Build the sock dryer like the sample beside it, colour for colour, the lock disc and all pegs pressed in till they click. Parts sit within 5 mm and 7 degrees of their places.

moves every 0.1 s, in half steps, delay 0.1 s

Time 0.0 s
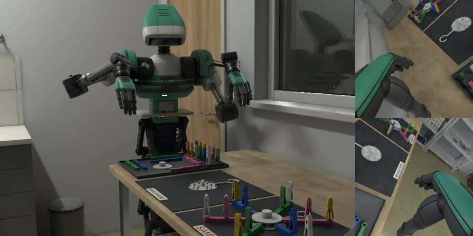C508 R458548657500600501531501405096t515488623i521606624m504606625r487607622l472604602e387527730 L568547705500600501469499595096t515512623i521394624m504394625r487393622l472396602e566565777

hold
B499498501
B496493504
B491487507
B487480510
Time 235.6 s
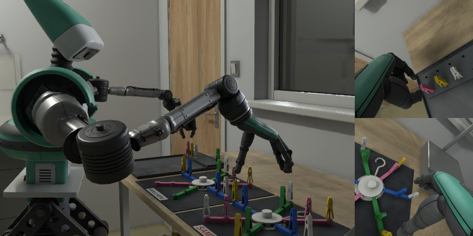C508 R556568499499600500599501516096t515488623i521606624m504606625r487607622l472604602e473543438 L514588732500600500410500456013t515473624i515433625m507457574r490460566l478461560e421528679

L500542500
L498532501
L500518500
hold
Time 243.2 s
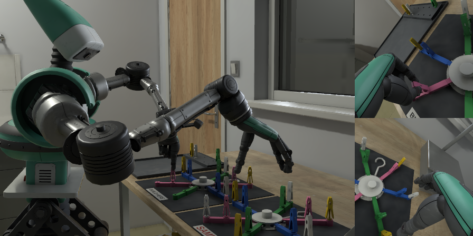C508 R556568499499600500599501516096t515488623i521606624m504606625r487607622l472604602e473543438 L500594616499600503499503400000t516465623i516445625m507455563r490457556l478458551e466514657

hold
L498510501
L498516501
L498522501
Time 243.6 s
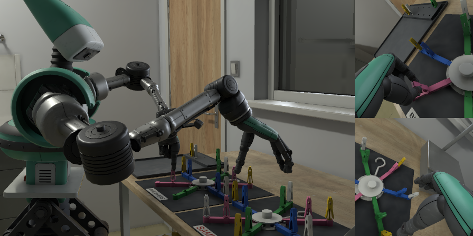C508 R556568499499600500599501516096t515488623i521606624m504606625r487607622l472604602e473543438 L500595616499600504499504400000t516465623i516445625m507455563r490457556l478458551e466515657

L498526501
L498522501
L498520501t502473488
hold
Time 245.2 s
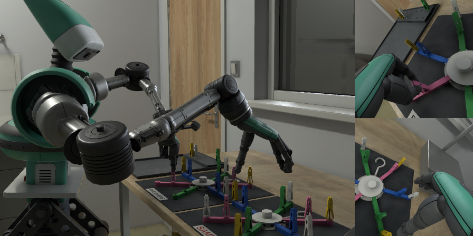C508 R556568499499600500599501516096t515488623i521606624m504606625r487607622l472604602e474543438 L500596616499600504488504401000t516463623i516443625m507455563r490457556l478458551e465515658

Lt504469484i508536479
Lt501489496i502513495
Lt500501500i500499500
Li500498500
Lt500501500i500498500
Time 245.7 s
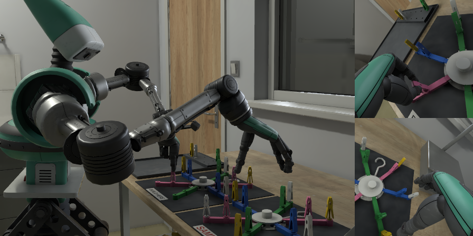C508 R556568499499600500599501516096t515488623i521606624m504606625r487607622l472604602e473543438 L500596616499600504488503401002t516465623i516441626m507455563r490457556l478458551e465515658

Lt500501500i500499500
Lt500505500i499495500m500500502r500501501l500501501
Lt499508501i499493500r500501502
Lt499506501i499495500m500501507r500502506l501502505
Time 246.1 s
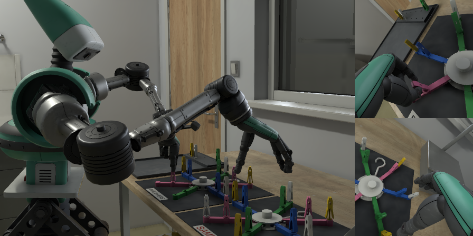C508 R556568499499600500599501516096t515488623i521606624m504606625r487607622l472604602e474543438 L500596616499600504488503401007t516468623i515437626m507455564r490457556l478459551e465515658

Lm500501504r500501504l501501504
Lm499501507r500501506
L498498501m499500505r500501505l501501503
Lm500500505
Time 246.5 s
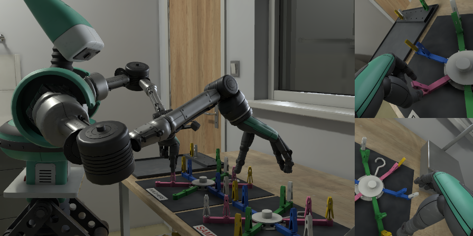C508 R556568499499600500599501516096t515488623i521606624m504606625r487607622l472604602e474543438 L500596616499600504488503401013t515473624i515433626m506457572r490460564l479461556e465515658

Ll500501502
L500498500r500500501l500500502
L500492500e499492498
L500482500498502501500e494484501
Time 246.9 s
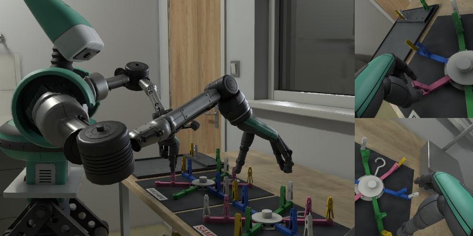C508 R556568499499600500599501516096t515488623i521606624m504606625r487607622l472604602e474543438 L500595616499600504488503401013t515473624i515433626m507457574r490460566l479461559e465515658

L502466508497504499500
L504454522496506497500
L508454545495514498500
L514462571497524499500
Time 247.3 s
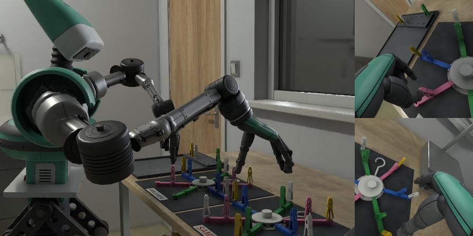C508 R556568499499600500599501516096t515488623i521606624m504606625r487607622l472604602e473543438 L501587619500600501484501401013t515473624i515433626m507457574r490460566l479461559e460511661

L520478595497532499500
L524492608500536500500
L526500614500538500500e389556547
L527500616502538499500e391562537
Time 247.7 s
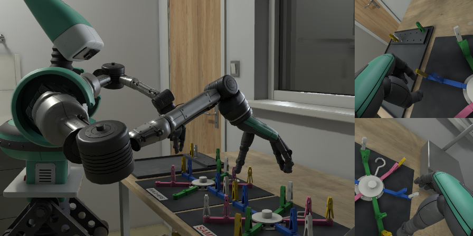C508 R556568499499600500599501516096t515488623i521606624m504606625r487607622l472604602e473543438 L506583640499600499461499408013t515473624i515433626m507457574r490460566l479461559e439514674

L526500618502538499500
L526498618501538497500
L526500618501538497500
L526500618502538499500
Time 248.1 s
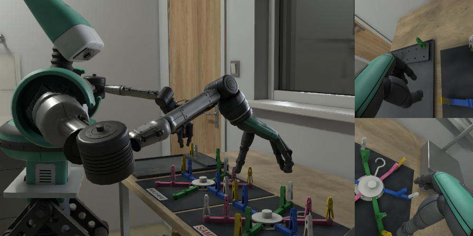C508 R556568499499600500599501516096t515488623i521606624m504606625r487607622l472604602e473543438 L511583665499600499436499423013t515473624i515433626m507457574r490460566l479461559e418526679

L528500617502538499500
L528500617501538497500
L529500619501538497500
L529500615501538497500
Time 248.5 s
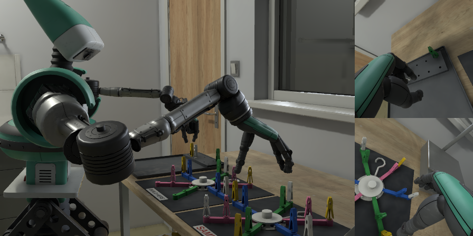C508 R556568499499600500599501516096t515488623i521606624m504606625r487607622l472604602e473543438 L518584694499600500415499447013t515473624i515433626m507457574r490460566l479461559e412529679

L527506600499534498500
L521508583499526498500
L516510555502518499500
L510508531502510499500
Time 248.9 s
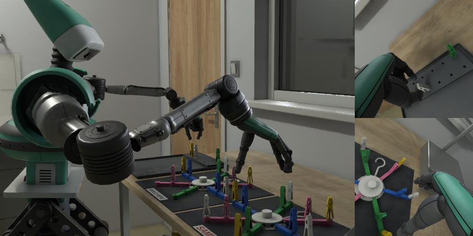C508 R556568500499600500599501516096t515488623i521606624m504606625r487607622l472604602e473543438 L522585712499600499406499466013t515473624i515433626m507457574r490460566l479461559e420527679

L504504513
hold
hold
L501514497
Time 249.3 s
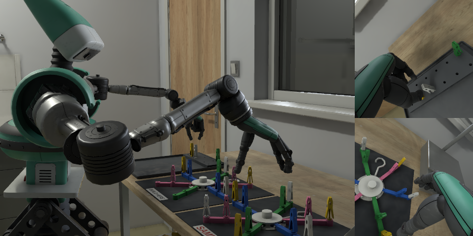C508 R556568499499600500599501516096t515488623i521606624m504606625r487607622l472604602e473543438 L522586714500600500406500467013t515473624i515433626m507457574r490460566l479461559e421526679

L503528496
L503538496502498499500
L501542497
L499532498
